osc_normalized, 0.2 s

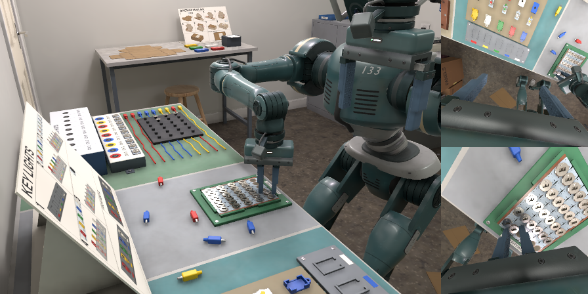R 431 40 27, 1 -1 -100, 75 -66 1, 20. L 456 323 307, 0 0 -100, 0 -100 0, 110. Base. Camera 950 663 501, -48 -77 -41, -84 54 -3

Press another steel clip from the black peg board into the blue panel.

[0.000, 0.000, -0.003, 0.000, 0.000, 0.000, 0.35, 0.000, 0.000, 0.000, 0.000, 0.000, 0.000, -1.00, 0.000, 0.000, 0.000]
